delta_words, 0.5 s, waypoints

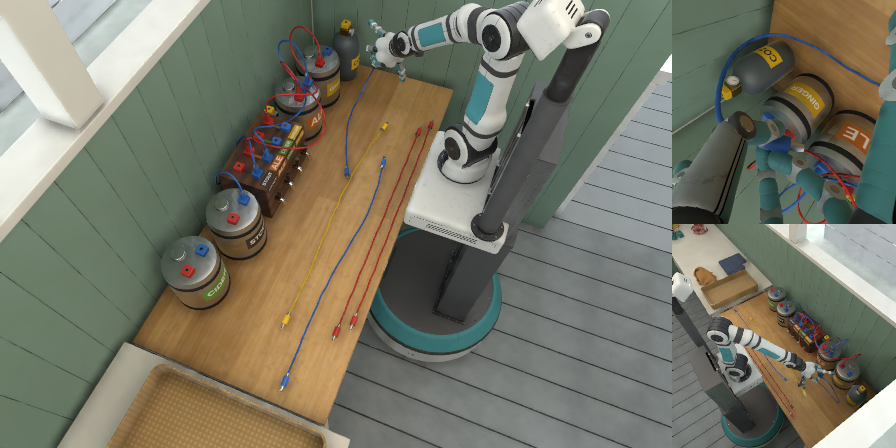R 138 1094 1319, -33 72 61, -80 13 -59, 20, tips 0 -12 145, 112 -36 129, -15 8 133, -24 0 142, -102 -33 138. Base. Camera 1395, 0 86 51, 100 0 0

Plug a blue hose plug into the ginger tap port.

R left 25 down 147 near 50 tipnear 29 ccw 5 tipright 17 close 3t500531473i500500500m508481492r534487480l498500500 B500500500
